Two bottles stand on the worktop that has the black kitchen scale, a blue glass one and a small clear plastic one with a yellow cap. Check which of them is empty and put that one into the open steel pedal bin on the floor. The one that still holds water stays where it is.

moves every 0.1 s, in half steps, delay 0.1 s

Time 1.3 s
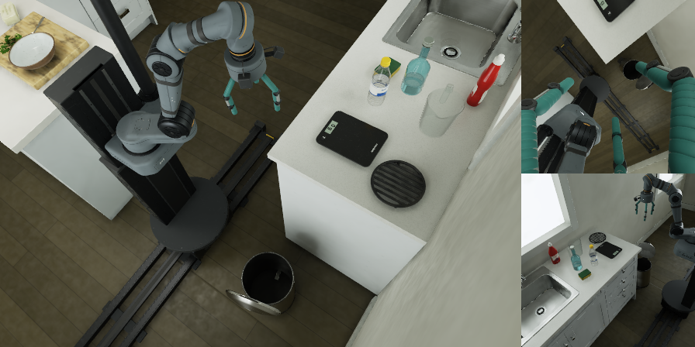C561 R478719426505600503586497448128e424675433

hold
B500503501
B500512503
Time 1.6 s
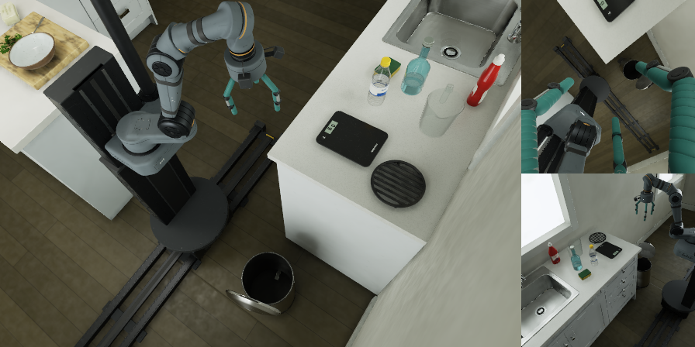C561 R478719427505600503586497448128e424675433

B500525505
B500537507
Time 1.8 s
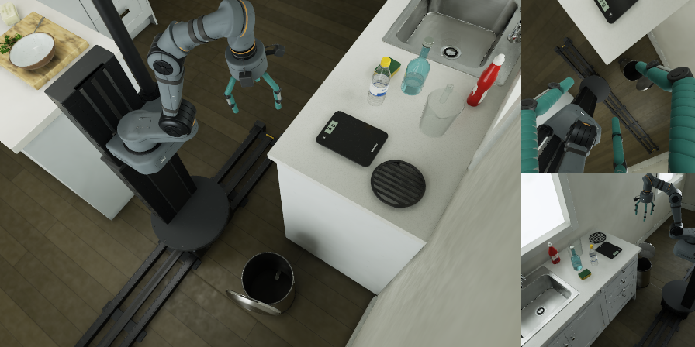C561 R480719429505600503586497449128e426675435

B501547509
B502554511
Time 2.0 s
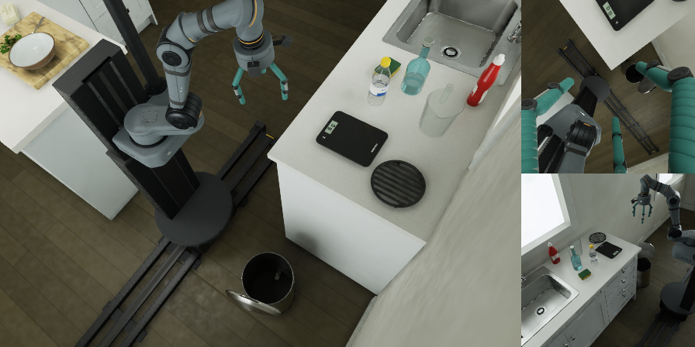C561 R486719439505600503587497450128e430675442

B501560512
B502563512
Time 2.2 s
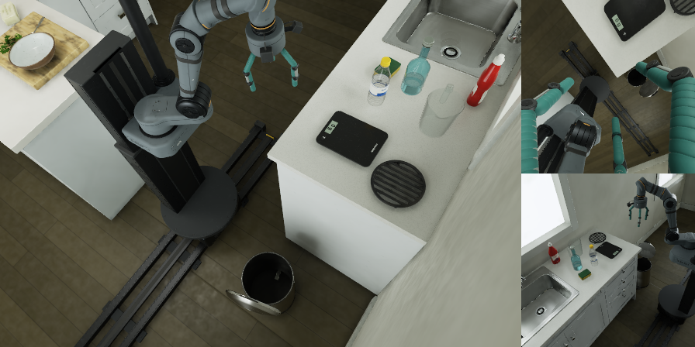C561 R493719451505600503587497452128e437675453

B503563513
B503561513
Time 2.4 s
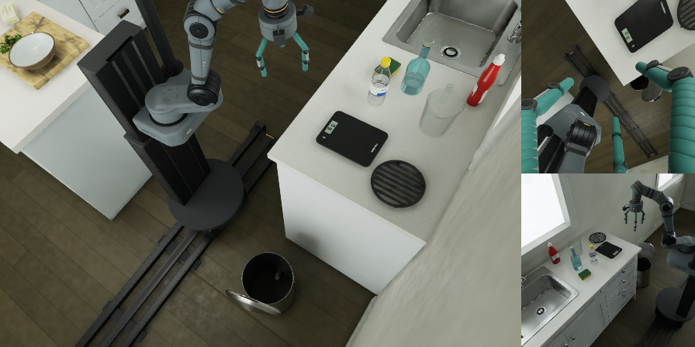C561 R502719465505600503588497453128e446675465

B504556511
B504549510
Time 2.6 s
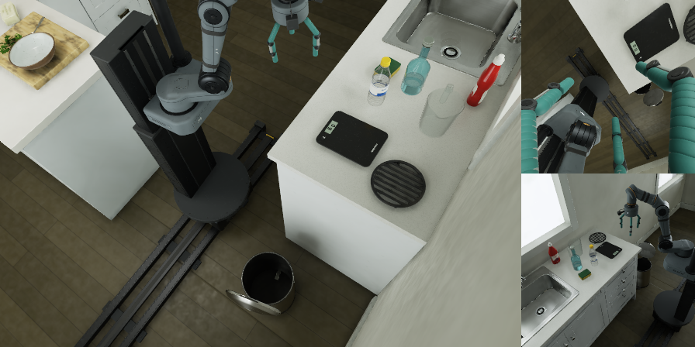C561 R510719479505600503589497455128e454675478

B503541508
B503531506
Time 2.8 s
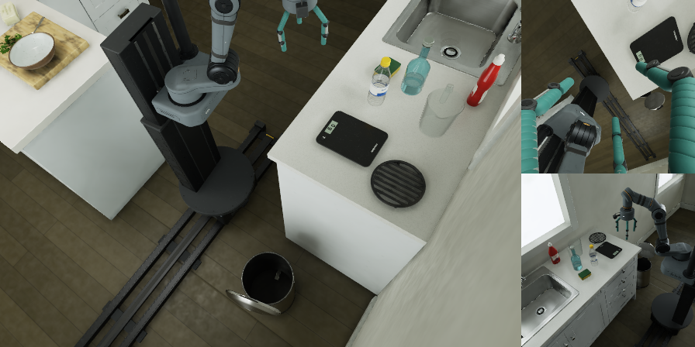C561 R516719489504600503590497456128e460675489

B502519504
hold
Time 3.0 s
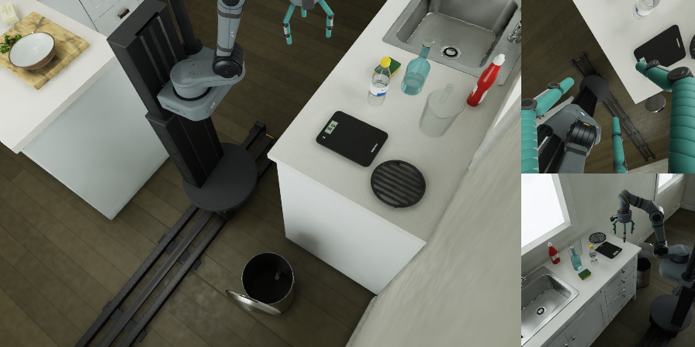C561 R520719496504600503590497457128e465675495

hold
hold
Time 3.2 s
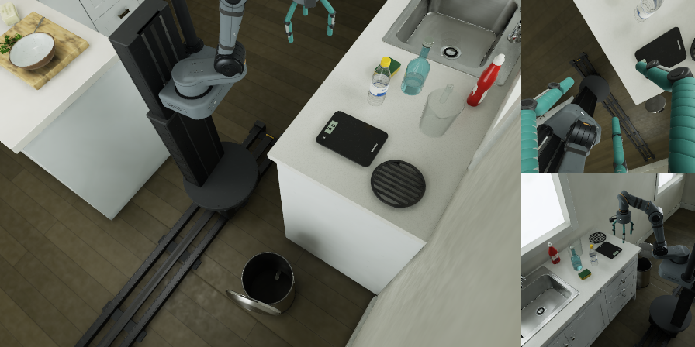C561 R520719496504600503590497457128e466675497

hold
hold
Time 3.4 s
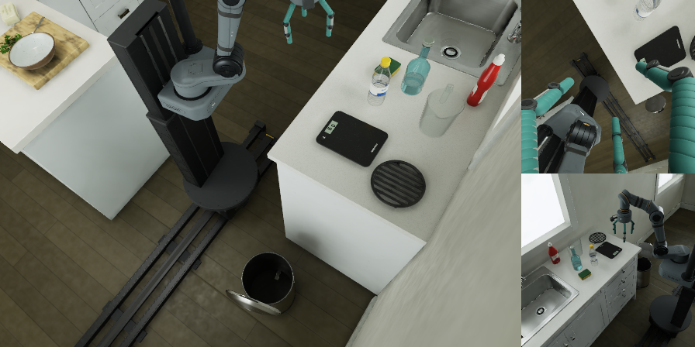C561 R520719495505600503590497457128e466675497

hold
hold
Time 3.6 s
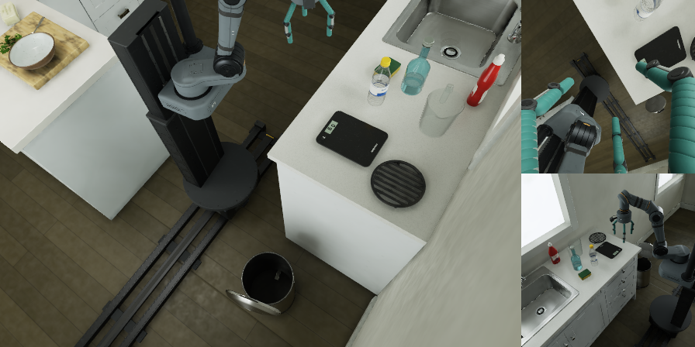C561 R520719496504600503590497457128e466675497

hold
hold
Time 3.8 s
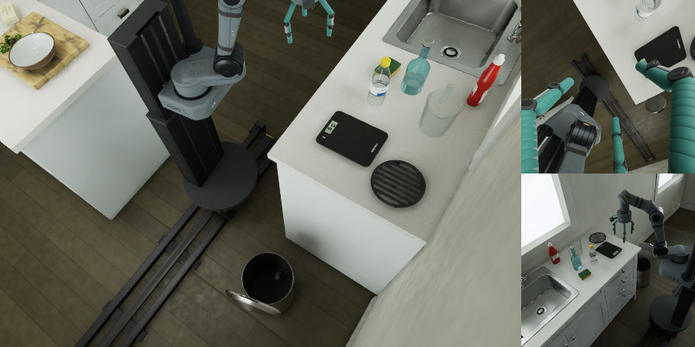C561 R520719496505600503590497457128e466675497

R525508499498496494500
R550516495495490487500
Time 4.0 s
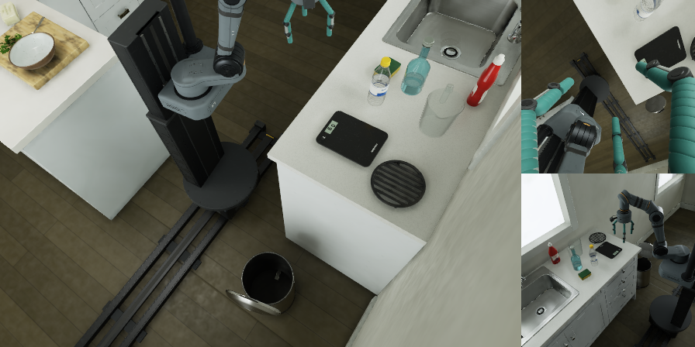C561 R521719496505600503590497458128e466675497

R573524494493484483500
R590528494494482479500
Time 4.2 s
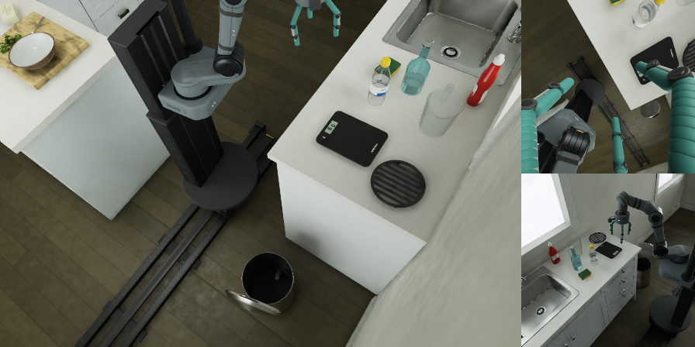C561 R527721495510599501592491462128e467675498

R597528494492482475500
R596528492491480473500
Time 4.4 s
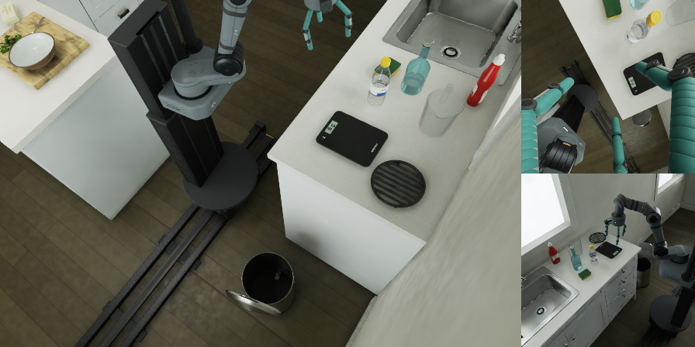C561 R537725494517598500594483469128e470676498

R596526492491480473500
R596526492491480473500
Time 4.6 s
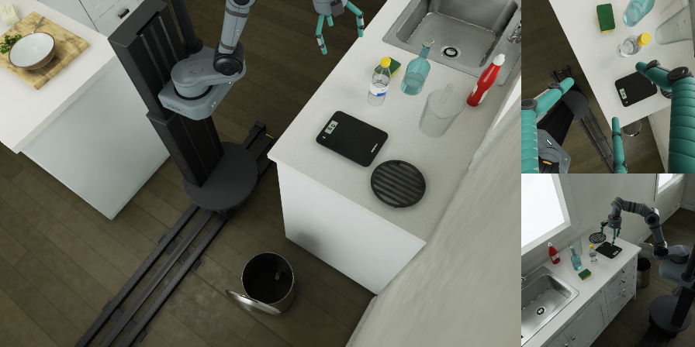C561 R548728493526597498594474477128e472676498

R597528494491480473500
R595526494493482473500
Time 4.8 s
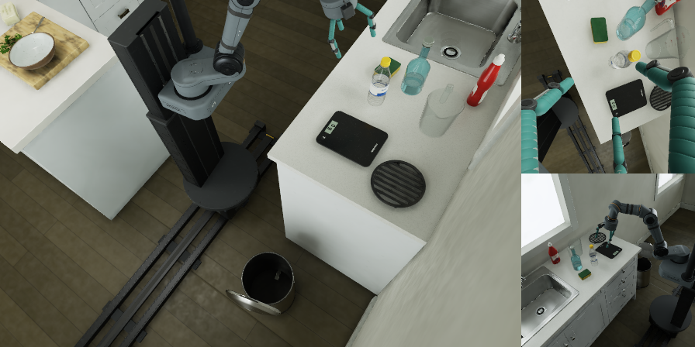C561 R558731493534594498593466485128e475677498

R579520494495484476500
R560516493495488483500
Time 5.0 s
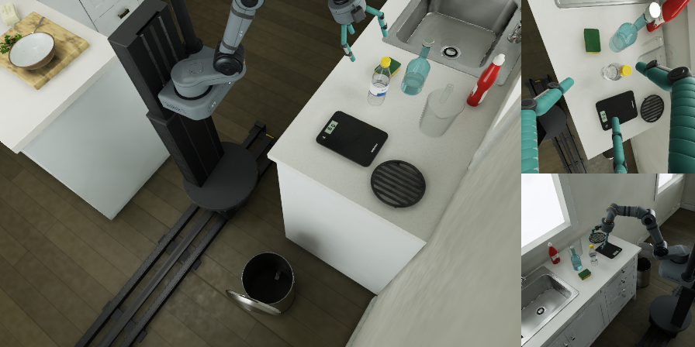C561 R568734492543590498590457492128e478678498

R533508497497494488500
hold
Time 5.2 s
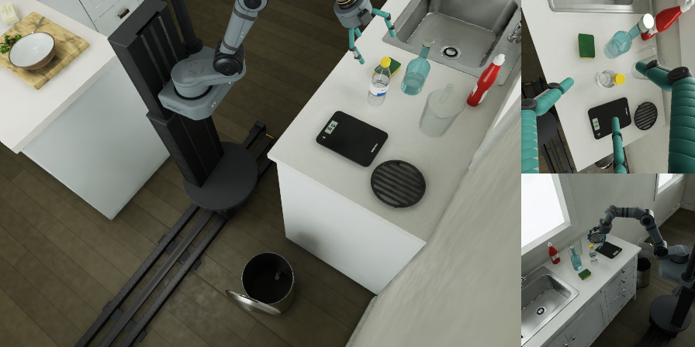C561 R573736491547588498588453496128e480679497

hold
R500498500
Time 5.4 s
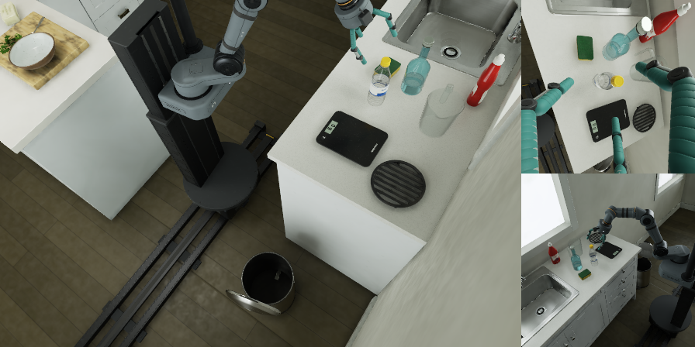C561 R574736492548588498587452497128e480679498

hold
R506506498500500500460
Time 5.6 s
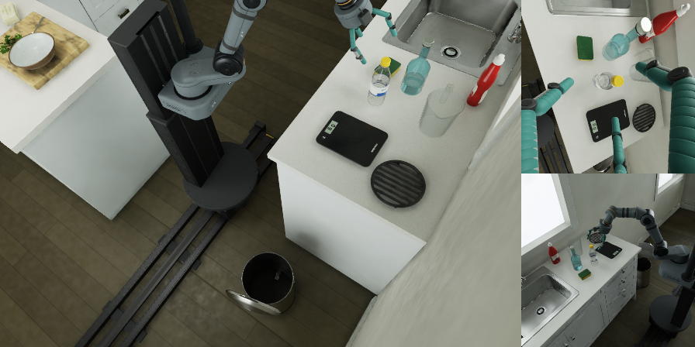C561 R574736492549587498587451497128e480679498

R526524483500500500460
R546544469500500500460
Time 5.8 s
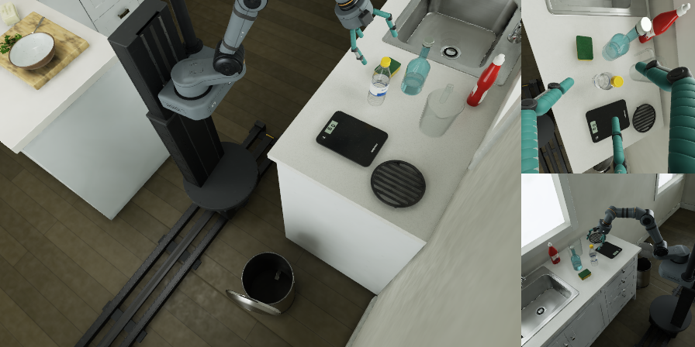C561 R575737491549587498587451497126e480679497

R548556470500498500460
R539552480499498498460
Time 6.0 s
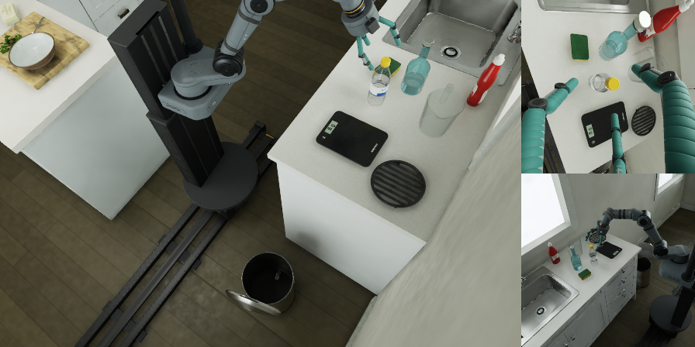C561 R581742487548588498588452497110e485682495

R526538494499500498460
R517524500499500498460
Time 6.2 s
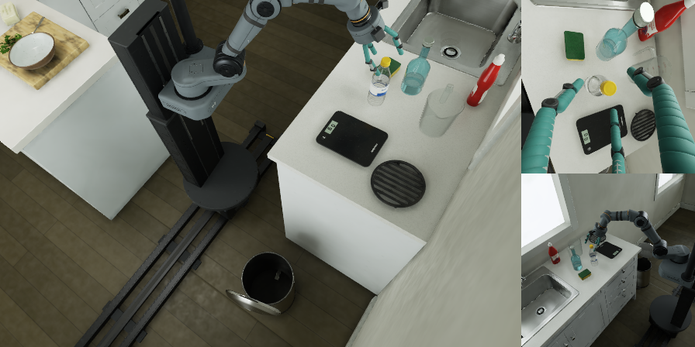C561 R584748486548588499588452497092e489684494

R509512501499500498460
R502504499500500500460
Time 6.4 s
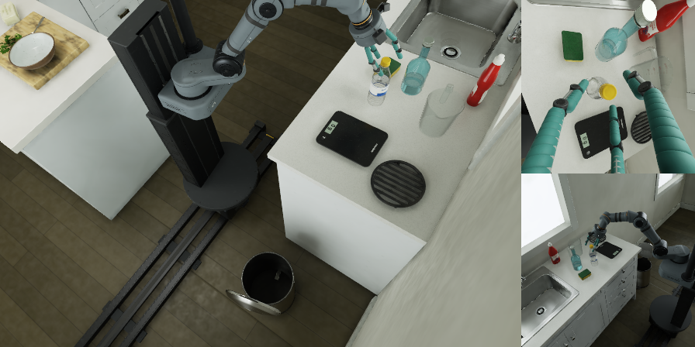C561 R586750486548587498587451497074e491686494

R500500500500500500460
R500500500500500500460
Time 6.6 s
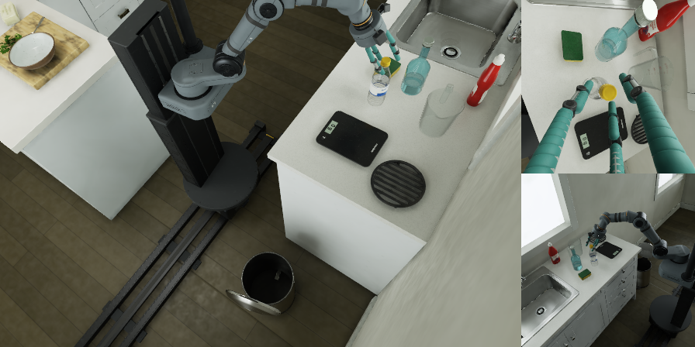C561 R586750486548587498587452497056e491686494

R500500500500500500460
R500500500500500500460
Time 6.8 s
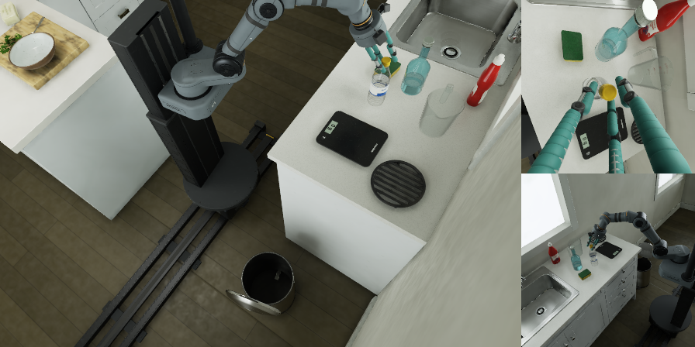C561 R586750486548587498587452497038e492686494

R500500500500500500466
hold
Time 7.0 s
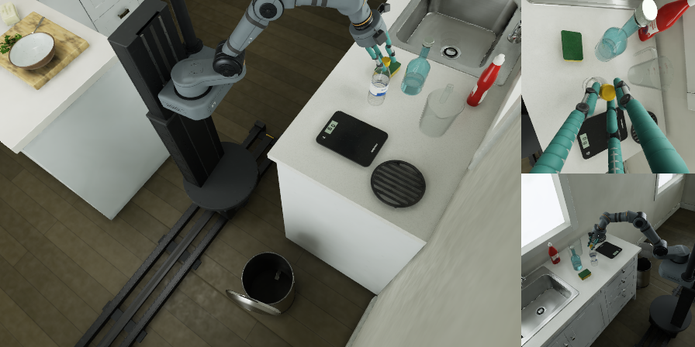C561 R586750486548587498587452497032e491686494

R500498500
R498484501500502500500
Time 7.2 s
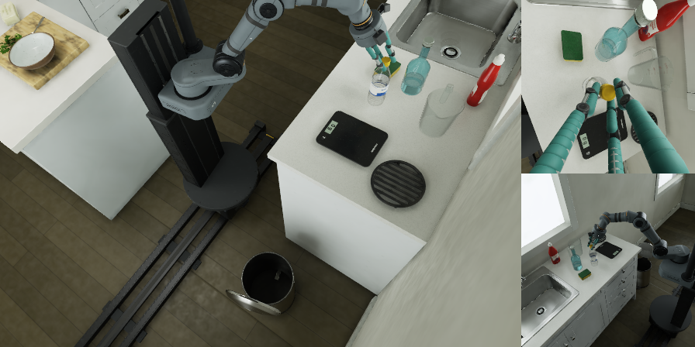C561 R586750486548588498587452497032e491686494

R493466499502504499500
R483448496502504499500
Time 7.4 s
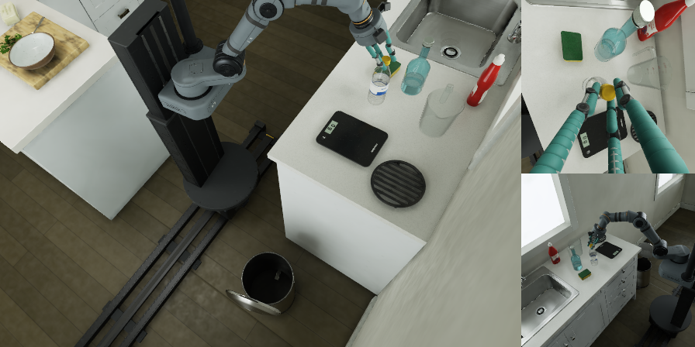C561 R586748486548587498587452496032e491686494

R471436488500504500500
R448442478500506500500
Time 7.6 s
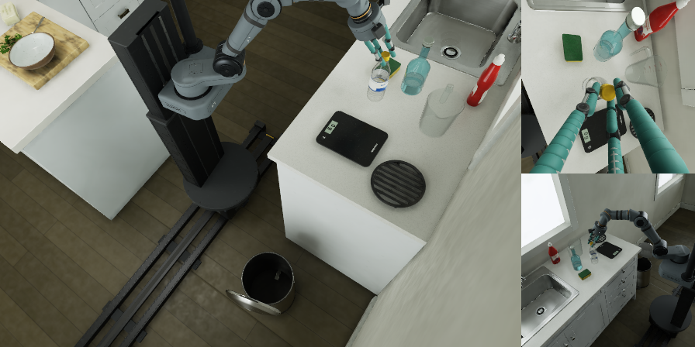C561 R583742485549587498587451495032e490685494

R426454467500508500500
R426472467
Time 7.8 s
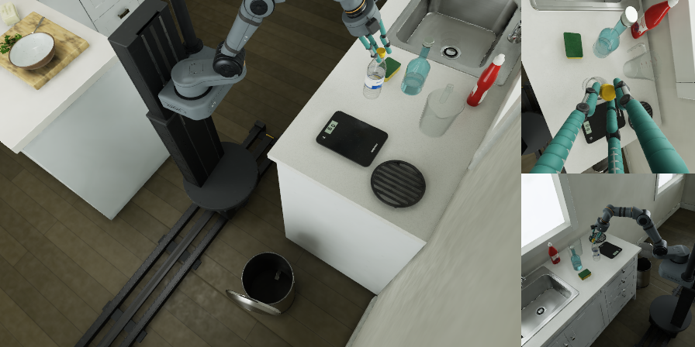C561 R577736482549587496587451493032e485682493

R439488472499504503500
R468500485
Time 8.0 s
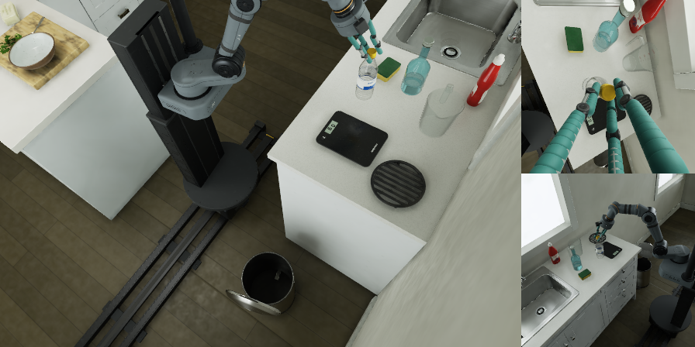C561 R569733479550587496586450491032e477678493

R490502496
hold
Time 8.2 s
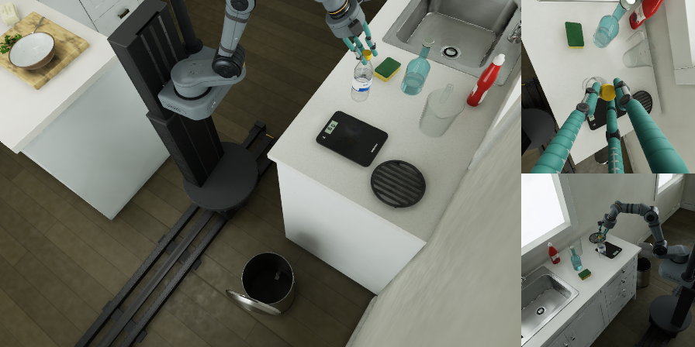C561 R566733478549587495587451491032e473677493

hold
B500497497
